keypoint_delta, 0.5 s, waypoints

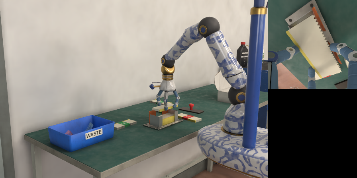R 180 464 1707, 0 100 0, 25 0 97, 71, tips 0 -40 146, 44 26 147, -34 18 145. Base. Camera 1387, 0 21 98, 100 1 0

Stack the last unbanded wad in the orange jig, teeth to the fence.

R493524498506501515496501487t500506499i479489496m513501498 B500500500
